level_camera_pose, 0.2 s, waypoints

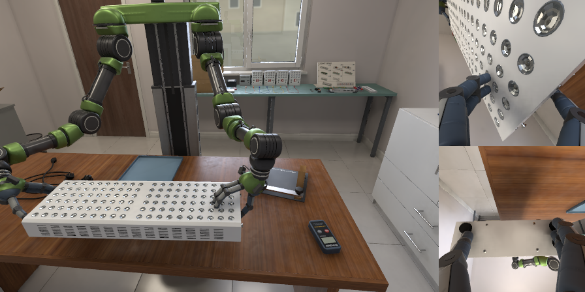R -608 522 628, 78 63 -2, -1 4 100, 126, tips 0 -75 145, 12 74 146, -12 74 147. L 7 515 584, -73 65 -23, 62 76 20, 94, tips 0 69 143, 12 -42 148, -12 -43 148. Base. Camera 704, -1 45 89, 100 3 0
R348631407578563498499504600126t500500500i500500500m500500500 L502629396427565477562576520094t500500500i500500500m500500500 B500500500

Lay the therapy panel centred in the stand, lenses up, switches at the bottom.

R350628407579561497499506600126t500498499i500501500m500498501 L499626396429567477564574520079t500461502i500506500m500506500 B498503500
